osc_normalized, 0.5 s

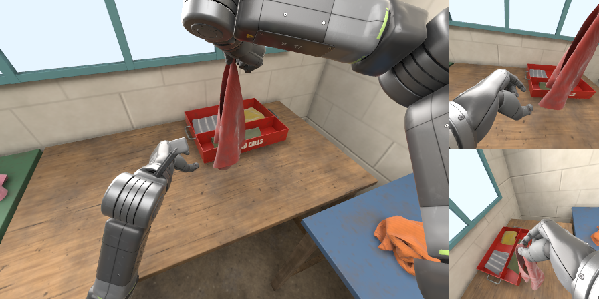R 565 -117 1240, 71 17 -68, 22 -98 -1, 0, tips 14 40 124, 16 54 126, 7 45 63, -10 43 56, -22 42 51. L 457 13 1029, 44 -58 -68, -87 -45 -18, 21, tips 15 -22 124, 15 -72 125, 6 -44 74, -10 -41 66, -22 -39 59. Base. Head -10 40. Camera 98 -15 1384, 72 -13 -68, -17 -99 1

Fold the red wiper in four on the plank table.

[0.000, 0.000, 0.000, 0.000, 0.000, 0.000, 1.00, 0.000, 0.000, 0.000, 0.000, 0.000, 0.000, 0.000, 0.000, 0.000, 0.000, 0.000, 0.000, 0.000, 0.000, 0.000, 0.000, 0.000, 0.000, 0.000, 0.000, 0.000, 0.57, 0.000, 0.000, 0.000, 0.000, 0.000, 0.000, 0.000, 0.000, 0.000, 0.000, 0.000, 0.000, 0.000, 0.000, 0.000, 0.000, 0.000, 0.000, 0.000, 0.000]
